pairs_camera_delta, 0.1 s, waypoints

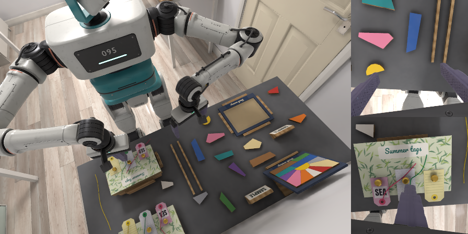R -205 162 703, 8 47 88, -98 22 -2, 0. L 62 37 758, 9 47 88, -80 55 -22, 128. Base. Camera 1598, -9 -47 -88

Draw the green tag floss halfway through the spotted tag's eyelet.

R: position x=-1 y=-1 z=+18 rotation rx=+0.0 ry=-0.2 rz=-0.4 | L: position x=+0 y=+0 z=+0 rotation rx=+0.1 ry=-0.3 rz=-0.2 | base forward=+0 left=+0 turn_left=+0.0
